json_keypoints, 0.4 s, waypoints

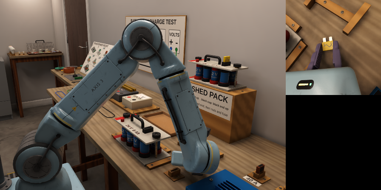R 507 -137 15, 55 58 -60, 73 -68 0, 27. Camera -21 -648 467, 51 81 -29, 85 -53 0
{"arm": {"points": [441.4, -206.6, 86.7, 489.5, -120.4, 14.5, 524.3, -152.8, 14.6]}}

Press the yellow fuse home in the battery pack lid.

{"arm": {"points": [456.7, -140.3, 222.8, 470.4, -81.7, 117.3, 503.4, -101.8, 117.5]}}
